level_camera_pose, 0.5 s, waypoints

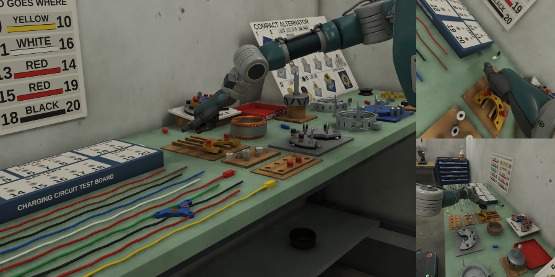R -6 340 1202, 1 100 -1, -93 1 37, 0, tips 55 100 78, 23 50 63, 5 50 65, -12 46 62, -29 45 58. Base. Camera 368, -1 27 96, 100 4 0
R499585550501600499407501537000t500500500i500500500m500500500r500500500l500500500 B500500500

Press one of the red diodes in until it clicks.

R499587550501600499407501537000i500501495m500501495r500501495l500500498
